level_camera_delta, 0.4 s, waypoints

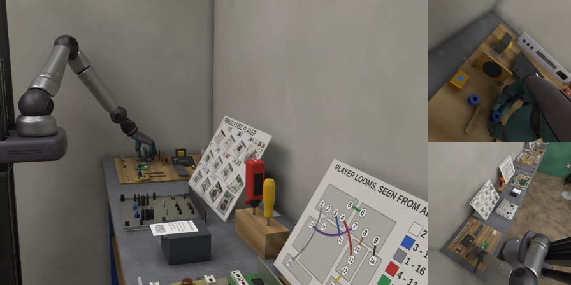R -303 525 2083, 0 100 0, 96 0 27, 16, tips 15 31 125, 24 62 126, 6 63 126, -10 40 66, -22 39 59. Base. Camera 1368, 0 21 98, 100 -1 0

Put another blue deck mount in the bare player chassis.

R500500500500500500484t500506500i500492500m500493500r500500500l500500500 B500500500
